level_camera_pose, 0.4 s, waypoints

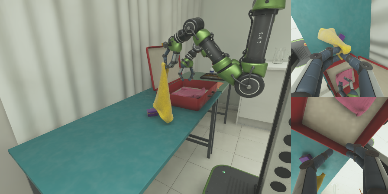R 293 261 1122, 0 100 -1, 100 0 -2, 32, tips 0 -25 146, 12 24 147, -12 24 146. L 117 120 862, -30 93 22, -53 -35 77, 0, tips 0 10 145, 12 -6 146, -12 -4 145. Base. Camera 473, -1 33 94, 100 4 0
R573565531500600499600500498032t500500500i500500500m500500500 L529530465470593522447465577000t500500500i500500500m500500500 B500500500

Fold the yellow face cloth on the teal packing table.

R573565530500600500600500498032i500500499 L529530465471593521446466577000t500469480i500524486m500523487 B495614503
